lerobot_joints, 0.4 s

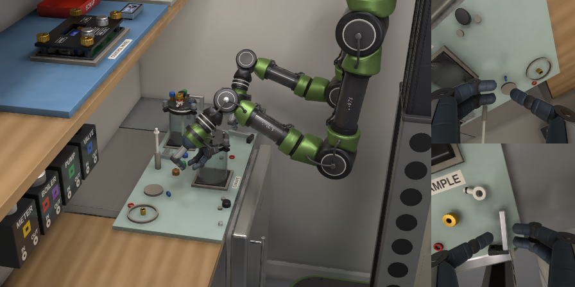R joints 8 -1 107 41 -100 103, 463 -205 50, 0 0 -100, -20 -98 0, 28, tips 0 -23 129, 12 22 130, -12 22 130. L joints -8 -1 117 -36 -78 -121, 536 230 129, 28 0 -96, 60 78 18, 20, tips 0 19 129, 12 -18 130, -12 -18 131. Torso joints 699. Base. Camera 124 1795 1117, 18 -85 -49, -98 -21 0
{"right_j1.pos": 8.3, "right_j2.pos": -1.2, "right_j3.pos": 107.3, "right_j4.pos": 40.7, "right_j5.pos": -100.0, "right_j6.pos": 102.8, "right_grip.pos": 22, "right_thumb_x.pos": 0.0, "right_thumb_y.pos": -23.2, "right_thumb_z.pos": 129.4, "right_index_x.pos": 11.5, "right_index_y.pos": 22.1, "right_index_z.pos": 130.2, "right_middle_x.pos": -11.5, "right_middle_y.pos": 21.6, "right_middle_z.pos": 130.4, "left_j1.pos": -7.6, "left_j2.pos": -1.4, "left_j3.pos": 117.4, "left_j4.pos": -36.1, "left_j5.pos": -78.3, "left_j6.pos": -121.5, "left_grip.pos": 16, "left_thumb_x.pos": 0.0, "left_thumb_y.pos": 19.0, "left_thumb_z.pos": 129.4, "left_index_x.pos": 11.5, "left_index_y.pos": -18.0, "left_index_z.pos": 130.2, "left_middle_x.pos": -11.5, "left_middle_y.pos": -17.7, "left_middle_z.pos": 130.7, "t1.pos": 699.2, "forward.pos": 0.0, "left.pos": 0.0, "turn_left.pos": 0.0}

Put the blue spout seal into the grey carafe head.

{"right_j1.pos": 8.3, "right_j2.pos": -1.2, "right_j3.pos": 107.3, "right_j4.pos": 40.7, "right_j5.pos": -100.0, "right_j6.pos": 102.8, "right_grip.pos": 22, "right_thumb_x.pos": 0.0, "right_thumb_y.pos": -23.3, "right_thumb_z.pos": 129.3, "right_index_x.pos": 11.5, "right_index_y.pos": 22.2, "right_index_z.pos": 130.2, "right_middle_x.pos": -11.5, "right_middle_y.pos": 21.7, "right_middle_z.pos": 130.3, "left_j1.pos": -5.3, "left_j2.pos": 2.0, "left_j3.pos": 108.1, "left_j4.pos": -23.2, "left_j5.pos": -65.8, "left_j6.pos": -143.3, "left_grip.pos": 16, "left_thumb_x.pos": 0.0, "left_thumb_y.pos": 18.7, "left_thumb_z.pos": 129.5, "left_index_x.pos": 11.5, "left_index_y.pos": -18.1, "left_index_z.pos": 130.2, "left_middle_x.pos": -11.5, "left_middle_y.pos": -17.9, "left_middle_z.pos": 130.6, "t1.pos": 699.2, "forward.pos": -0.1, "left.pos": 0.1, "turn_left.pos": 0.0}
